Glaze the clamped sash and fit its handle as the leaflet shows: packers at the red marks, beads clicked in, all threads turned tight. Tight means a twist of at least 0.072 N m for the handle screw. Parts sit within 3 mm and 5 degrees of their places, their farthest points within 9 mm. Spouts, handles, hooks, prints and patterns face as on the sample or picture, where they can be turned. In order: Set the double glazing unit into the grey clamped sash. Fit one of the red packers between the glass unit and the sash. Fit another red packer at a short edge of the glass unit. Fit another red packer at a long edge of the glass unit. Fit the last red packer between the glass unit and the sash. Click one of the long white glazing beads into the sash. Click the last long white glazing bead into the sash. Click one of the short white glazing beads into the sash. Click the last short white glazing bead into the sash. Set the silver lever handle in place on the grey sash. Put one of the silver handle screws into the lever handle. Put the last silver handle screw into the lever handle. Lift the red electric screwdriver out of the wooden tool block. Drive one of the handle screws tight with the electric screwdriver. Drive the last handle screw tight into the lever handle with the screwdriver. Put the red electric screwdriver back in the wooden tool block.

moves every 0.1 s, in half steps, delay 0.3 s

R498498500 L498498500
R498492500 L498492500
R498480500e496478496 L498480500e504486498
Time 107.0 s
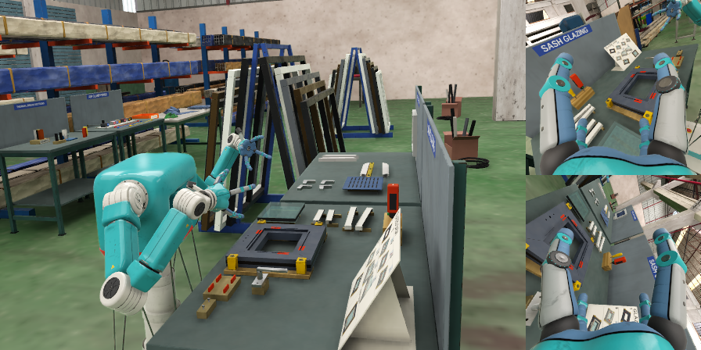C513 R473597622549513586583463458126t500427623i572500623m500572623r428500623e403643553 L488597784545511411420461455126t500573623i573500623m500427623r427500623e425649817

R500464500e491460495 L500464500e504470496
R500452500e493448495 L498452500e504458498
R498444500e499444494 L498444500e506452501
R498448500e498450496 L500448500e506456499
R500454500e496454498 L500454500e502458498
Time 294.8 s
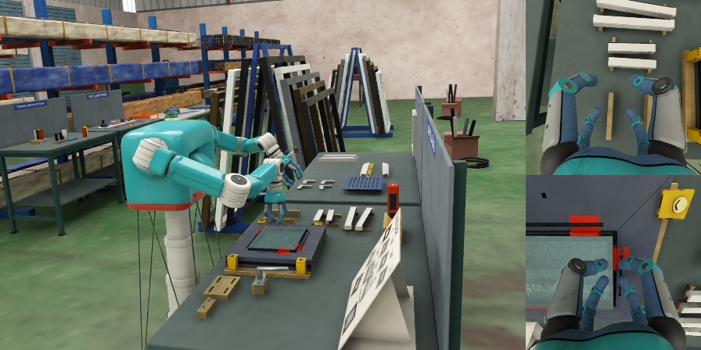C513 R506653724500600498587501549024t500481623i519500623m500518623r481500623e472605661 L530635804555582489543460419060t500537623i537500623m500464623r463500623e465603871

R495512497
R498512501
R500510500
R498506501
R498506499
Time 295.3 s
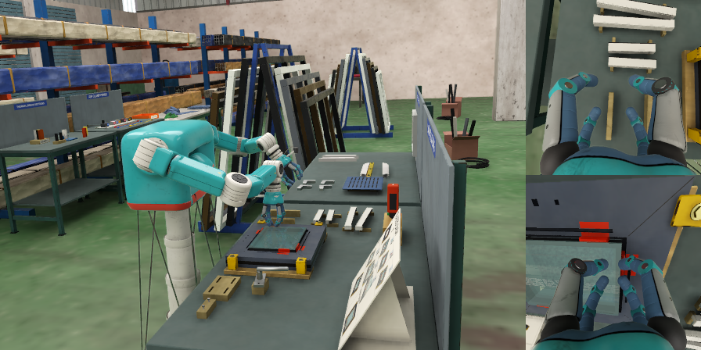C513 R504656722497599489587508549024t500481623i519500623m500518623r481500623e472604664 L530635804555582489543460419060t500537623i537500623m500464623r463500623e465603871

R498504499m500501501
R499500498i502500501m500502501
R500492500500500500500m500502502
R502486501504500499500i503500502m500503502
R506482507510500497500i502500501m500501501
R509484510515500495500i501500500
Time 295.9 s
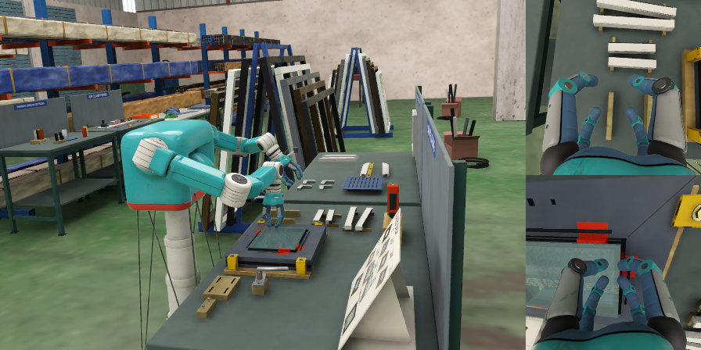C513 R504656722498599490587507549022t500481623i517500622m500517622r481500623e472605664 L529635804555582489543460419060t500537623i537500623m500464623r463500623e465603871

R509488510513500496500i499500499m500499499e500496485
R506490507510500497500
R503494503506500498500
hold
hold
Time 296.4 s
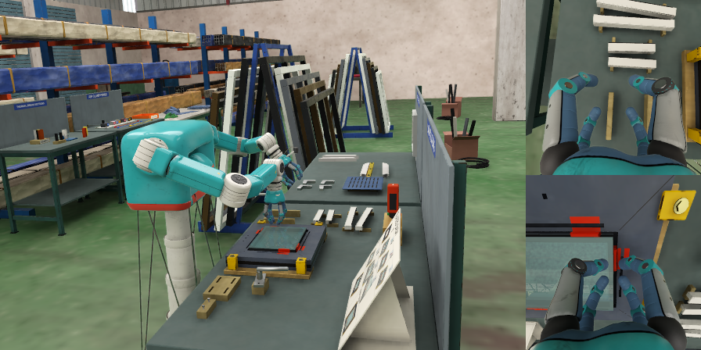C513 R506653724500600499587500549024t500481623i519500623m500519623r481500623e472604661 L529635804555582489543460419060t500537623i537500623m500464623r463500623e465603871

hold
R498496499498500499500t500491500i509500500m500510500r491500500
R495498497496500499500t500483500i518500500m500518500r483500500
R495498497494500502500t500479500i522500500m500522500r479500500
R495498497492500502500
R494498495492500502500t500492500
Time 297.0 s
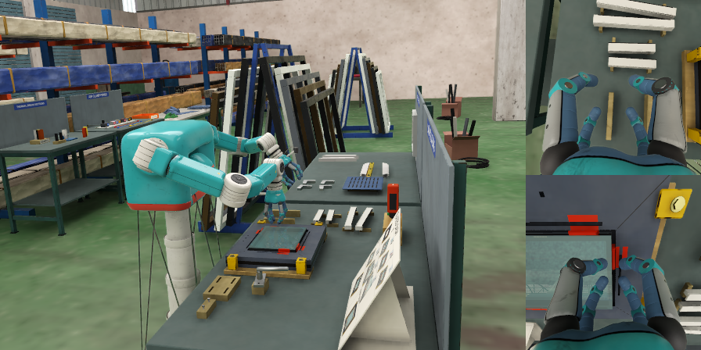C513 R506653724501600500587499549026t500480623i520500623m500520623r480500623e472604661 L530635804555582489543460419060t500537623i537500623m500464623r463500623e465603871

R494498495492500502500i504500500m500504500
R494498493492500502500
R494498495492500502500r499500500
R494498495492500502500
R494498495492500502500
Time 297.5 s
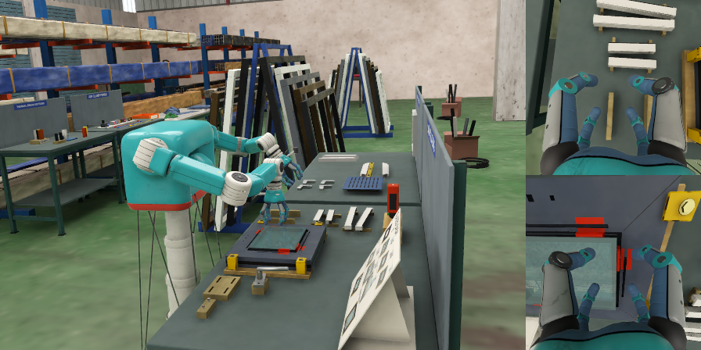C513 R505653723499600493587504549068t500459623i541500623m500541623r460500623e473603662 L530635804555582489543460419060t500537623i537500623m500464623r463500623e465603871

R493498496492500502500
R493498496490500503500e506484507
R494498495490500501500e508478506
R496498495492500500500
R494498495492500502500e506484505
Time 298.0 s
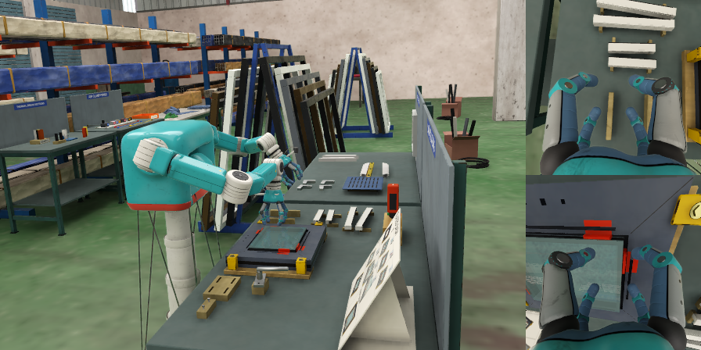C513 R504653721497599486587510548068t500459623i541500623m500541623r459500623e473602664 L530635804555582489543460419060t500537623i537500623m500464623r463500623e465603871

R494498495492500502500e508482506
R497502497494500502500e506484505
R497508497e503492503
R498510499e501498502
R498514499
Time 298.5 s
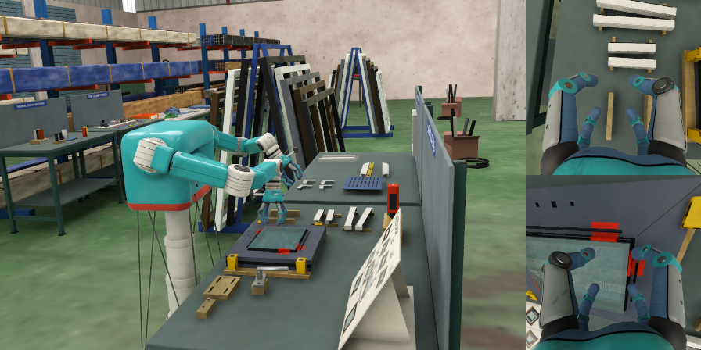C513 R503653720495598479587514548068t500459623i541500623m500541623r459500623e476597666 L529635804555582489543460419060t500537623i537500623m500464623r463500623e465603871

R500510500
R502504499
R504500499
R504498499
hold
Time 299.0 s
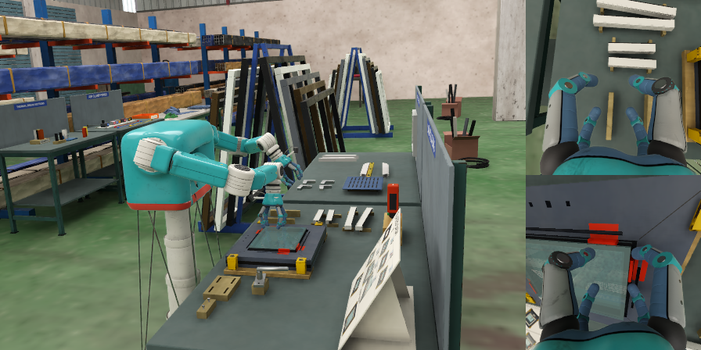C513 R503657720495597478587516547068t500459623i541500623m500541623r459500623e476597666 L530635804555582489543460419060t500537623i537500623m500464623r463500623e465603871

R502496499
R500496500
R499492502
R498486509
R498480515
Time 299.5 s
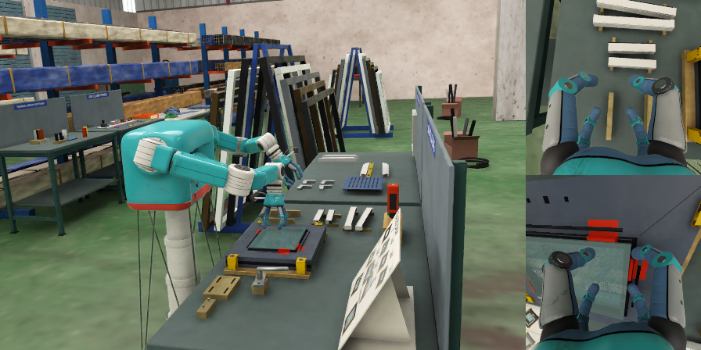C513 R504657719495597478587516547068t500459623i541500623m500541623r459500623e476597666 L529635804555582489543460419060t500537623i537500623m500464623r463500623e465603871

R500480515
R499486511
R499490504
R499494502
hold
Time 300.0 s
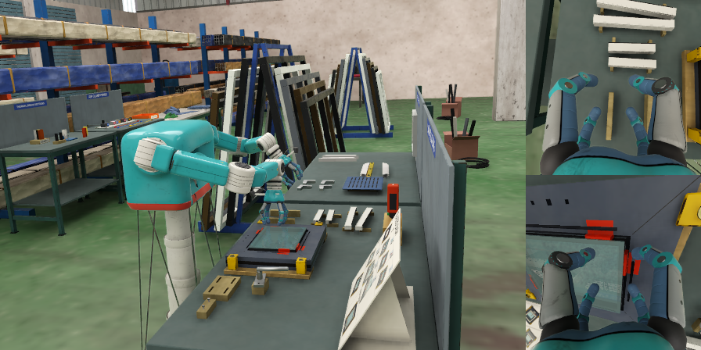C513 R504654722495597478587515547068t500459623i541500623m500541623r459500623e476595668 L529635804555582489543460419060t500537623i537500623m500464623r463500623e465603871

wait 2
R499490496499500498500t500508500i492500500m500492500r508500500
R498482492502500493500t500512500i488500500m500488500r512500500
R497470482511498482500t500509500i491500500m500491500r509500500
R495458468519496471500t500501500i498500500m500497500r503500500
R492448446525496459500t500502500i497500500m500497500r503500500
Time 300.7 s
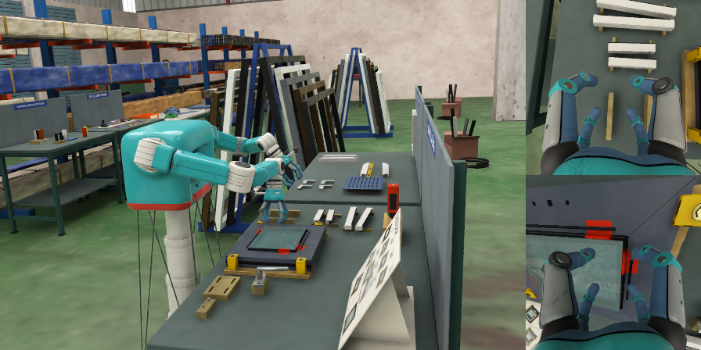C513 R504653722495597478587515547067t500460623i540500623m500540623r460500623e476595669 L530635804555582489543460419060t500537623i537500623m500464623r463500623e465603871

R491444428531494449500t500501500
R489446414529494445500
R488456403522494449500m500498500r502500500
R489468395511496461500t500501500i498500500m500498500r502500500
R493480387500498473500t500502500m500499500r501500500
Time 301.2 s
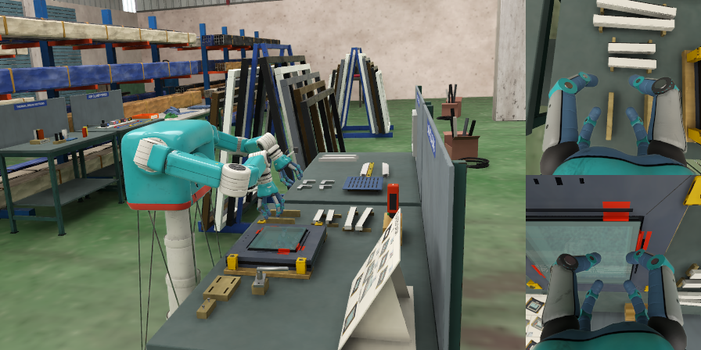C513 R504641711526597496584479550048t500469623i531500623m500531623r469500623e472592644 L530635804555582488543460419060t500537623i537500623m500464623r463500623e465603871

R498490382491500484500t500501500m500498500r502500500e419468412
R500496381485502492500t500501500m500499500r500500499e426460428
R497498384480504498500m500500499r499500500
R492500383480504502500m500501500r499500500
R486500383482502503500
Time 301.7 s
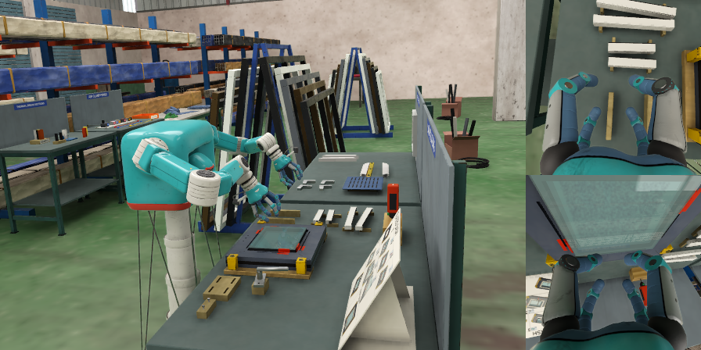C513 R502634683555583505571450550044t500471623i529500623m500529623r472500623e450588612 L529635804555582488543460419060t500537623i537500623m500464623r463500623e465603871

R482496384484502503500
R480492398490502501500
R482490412493500498500
R487490437497500497500
R492490461501500496500
